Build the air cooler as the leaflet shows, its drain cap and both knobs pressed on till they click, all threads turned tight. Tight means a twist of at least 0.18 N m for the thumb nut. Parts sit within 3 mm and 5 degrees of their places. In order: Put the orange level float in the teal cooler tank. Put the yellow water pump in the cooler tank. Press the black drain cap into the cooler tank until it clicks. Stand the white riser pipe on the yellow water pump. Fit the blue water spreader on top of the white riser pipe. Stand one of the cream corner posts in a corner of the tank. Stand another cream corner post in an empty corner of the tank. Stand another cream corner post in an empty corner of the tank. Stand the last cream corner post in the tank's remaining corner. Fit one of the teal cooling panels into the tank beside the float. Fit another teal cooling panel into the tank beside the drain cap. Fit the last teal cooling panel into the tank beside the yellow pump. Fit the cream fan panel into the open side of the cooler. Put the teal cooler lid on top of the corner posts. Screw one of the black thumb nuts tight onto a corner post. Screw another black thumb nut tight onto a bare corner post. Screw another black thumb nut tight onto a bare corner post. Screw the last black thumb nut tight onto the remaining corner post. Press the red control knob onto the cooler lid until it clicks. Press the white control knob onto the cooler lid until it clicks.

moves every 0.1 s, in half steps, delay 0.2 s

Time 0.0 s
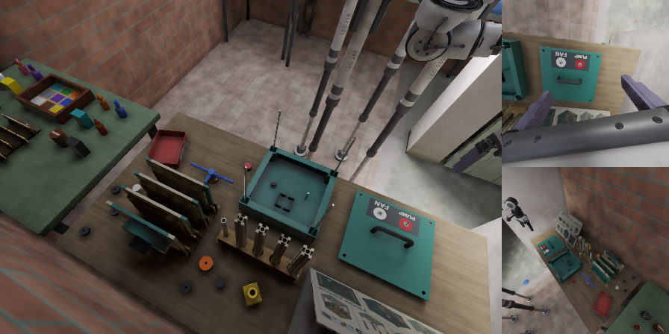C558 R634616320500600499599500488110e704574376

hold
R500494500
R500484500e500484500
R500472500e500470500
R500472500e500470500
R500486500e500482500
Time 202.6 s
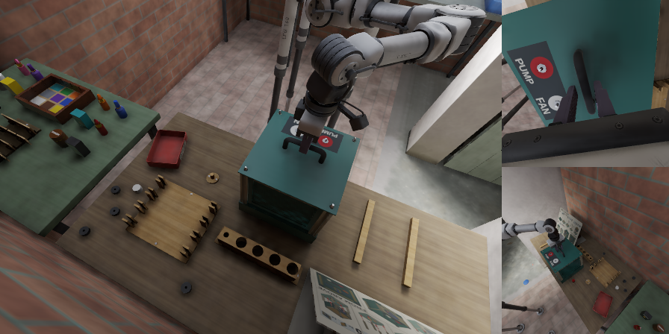C558 R536619342499600499455499411027e614570388

R500464500
R500480500
hold
hold
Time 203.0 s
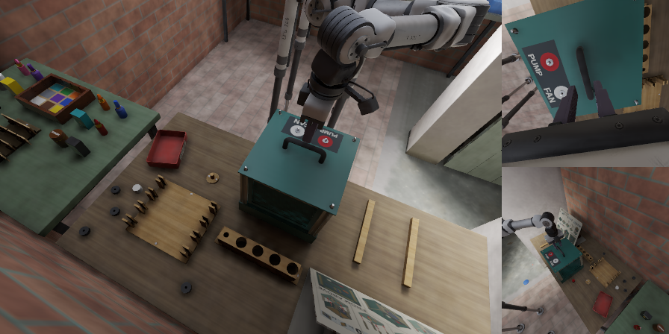C558 R536610342499600499455499411027e613567388

hold
B503499500
B511496500
B523492500
B535488500
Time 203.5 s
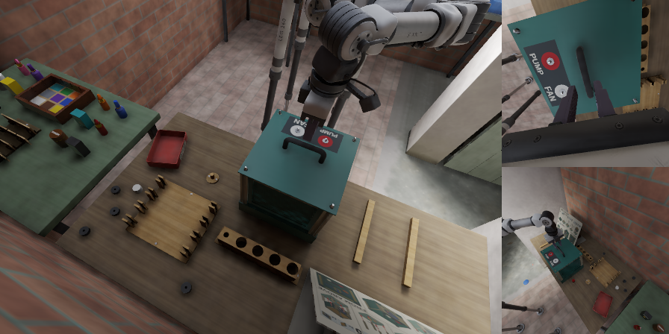C558 R535609341499600499455499411027e611567387

B546485501
B554482501
B559480501
B562478500
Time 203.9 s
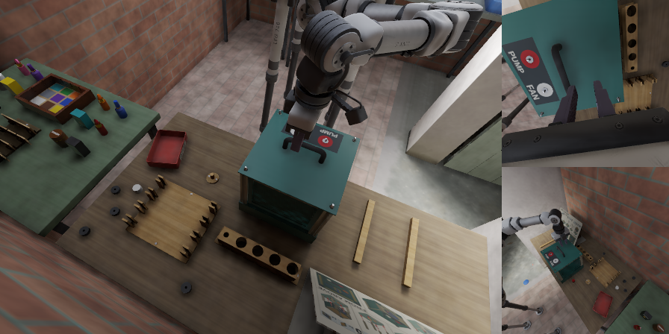C558 R522609327499600499455499411027e598567374

B563478500
B562479500
B557481501
B550483501
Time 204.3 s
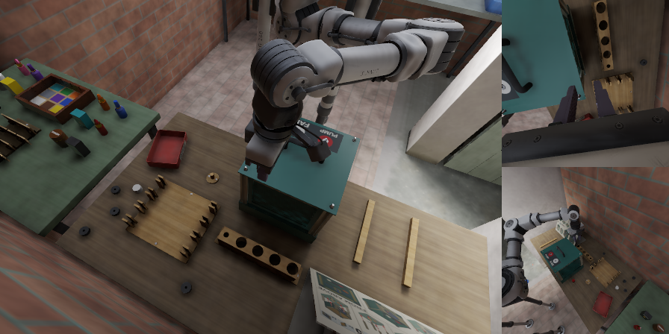C558 R504610310500600499455499411027e579567354

B541486501
B531489500
B519493500
hold
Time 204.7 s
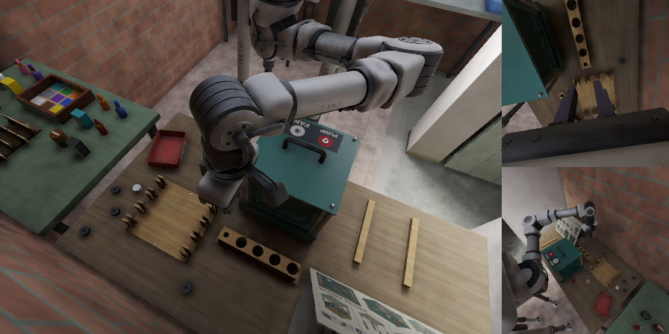C558 R490610295500600499455499411027e565567341

hold
R503494503 B500500500
R499484499
R492478494500500500517
